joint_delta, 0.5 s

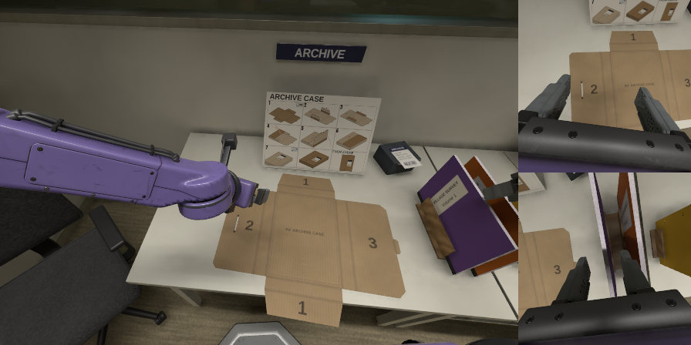R joints 143 113 60 102 39 112 -37, 405 -608 264, 35 -4 -93, -13 -99 0, 46. L joints 144 24 52 133 63 49 76, 436 17 285, 56 -26 -79, -42 -91 0, 94. Torso joints 754. Base. Head -2 50. Camera 127 -4 715, 64 -3 -77, -4 -100 0

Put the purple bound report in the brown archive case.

R545497360455537361561490 L357399475484276557739437
